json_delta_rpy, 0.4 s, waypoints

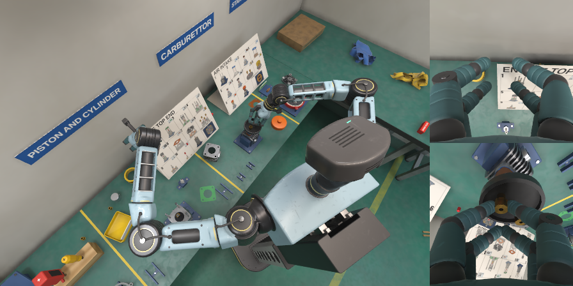R 475 -127 196, 16 35 -92, -91 41 -1, 10, tips 18 -13 130, 19 13 131, -19 5 128, -19 -5 127. L 584 414 341, 60 23 -77, 36 -93 0, 26, tips 18 21 131, 19 -21 131, -19 -22 131, -19 21 131. Base. Camera 56 337 1144, 38 -22 -90, -49 -87 0

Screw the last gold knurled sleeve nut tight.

{"right": {"position": {"x": 8.5, "y": -7.9, "z": 1.5}, "rotation": {"roll": 0.5, "pitch": 0.1, "yaw": -47.9}, "grip": 0.06, "thumb": {"thumb_x": -0.1, "thumb_y": -1.5, "thumb_z": 0.2}, "index": {"index_x": 0.0, "index_y": 1.7, "index_z": -0.1}, "middle": {"middle_x": 0.0, "middle_y": 1.1, "middle_z": 0.0}, "ring": {"ring_x": 0.0, "ring_y": -1.1, "ring_z": 0.0}}, "left": {"position": {"x": 0.3, "y": 0.3, "z": -0.4}, "thumb": {"thumb_x": 0.9, "thumb_y": -0.1, "thumb_z": 0.0}, "index": {"index_x": 0.0, "index_y": -0.7, "index_z": 0.0}, "middle": {"middle_x": 0.0, "middle_y": -0.2, "middle_z": 0.0}, "ring": {"ring_x": 0.0, "ring_y": 0.4, "ring_z": -0.6}}, "base": {"forward": 0.1, "left": -0.2, "turn_left": 0.0}}
